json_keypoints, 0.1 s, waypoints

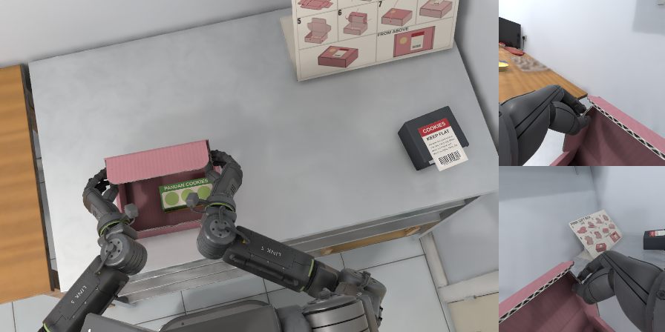R 479 -99 188, 79 33 -51, 42 -91 6, 0, tips 16 34 102, 16 47 105, 1 44 106, -10 40 100, -23 50 91. L 489 119 191, 76 -39 -52, -49 -87 -8, 0, tips 16 -37 103, 18 -50 107, 2 -47 105, -11 -41 102, -23 -49 91. Base. Camera 83 -89 1402, 28 -7 -96, -23 -97 0
{"right": {"points": [383.9, -138.7, 249.9, 474.8, -89.8, 187.7, 483.1, -108.0, 188.9], "thumb": [16.1, 34.5, 102.2], "index": [16.5, 46.9, 105.2], "middle": [0.8, 43.6, 106.3], "ring": [-9.5, 39.7, 100.0], "little": [-22.5, 50.0, 91.0]}, "left": {"points": [397.1, 165.4, 252.6, 483.9, 110.2, 189.9, 493.7, 127.6, 191.4], "thumb": [16.3, -37.2, 102.6], "index": [18.2, -50.3, 107.3], "middle": [2.5, -46.6, 105.4], "ring": [-10.6, -40.9, 101.6], "little": [-23.3, -48.7, 91.4]}, "base": [0.0, 0.0, 0.000]}

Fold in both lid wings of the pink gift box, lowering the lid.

{"right": {"points": [362.7, -140.5, 228.0, 451.3, -84.8, 168.5, 461.0, -102.2, 169.9], "thumb": [15.9, 54.5, 91.7], "index": [16.5, 29.9, 97.7], "middle": [3.6, 32.6, 100.7], "ring": [-9.4, 39.9, 100.1], "little": [-22.5, 50.1, 90.9]}, "left": {"points": [375.8, 168.2, 231.2, 459.7, 106.3, 170.9, 470.8, 122.9, 172.7], "thumb": [16.4, -59.1, 90.5], "index": [16.1, -27.5, 97.8], "middle": [3.5, -38.6, 101.7], "ring": [-10.2, -39.2, 100.8], "little": [-23.3, -48.6, 91.4]}, "base": [0.2, 0.5, 0.000]}
